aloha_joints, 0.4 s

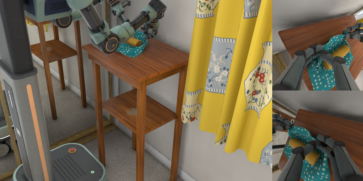R joints 23 -7 89 26 -94 75, 585 -63 967, 24 55 -80, 45 -79 -41, 0, tips 0 -1 145, 12 7 147, -12 0 147. L joints 23 -3 90 30 -94 75, 585 90 966, 25 -55 -80, -44 -80 41, 0, tips 0 5 144, 12 5 144, -12 -4 148. Torso joints 795. Base. Camera -479 -1265 1569, 55 66 -51, 78 -63 1
[0.396, -0.054, 1.569, 0.531, -1.643, 1.313, 0.00, 0.000, 0.005, 0.144, 0.012, 0.005, 0.144, -0.012, -0.004, 0.148, 0.403, -0.130, 1.556, 0.456, -1.644, 1.307, 0.00, 0.000, -0.001, 0.145, 0.012, 0.007, 0.147, -0.012, 0.000, 0.147, 0.795, 0.000, 0.000, 0.000]

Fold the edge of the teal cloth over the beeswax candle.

[0.258, 0.091, 1.634, 0.947, -1.439, 0.887, 0.00, 0.000, -0.018, 0.130, 0.012, 0.019, 0.135, -0.012, 0.019, 0.135, 0.268, 0.012, 1.635, 0.869, -1.456, 0.888, 0.00, 0.000, 0.020, 0.132, 0.012, -0.012, 0.137, -0.012, -0.016, 0.137, 0.795, 0.000, 0.000, 0.000]
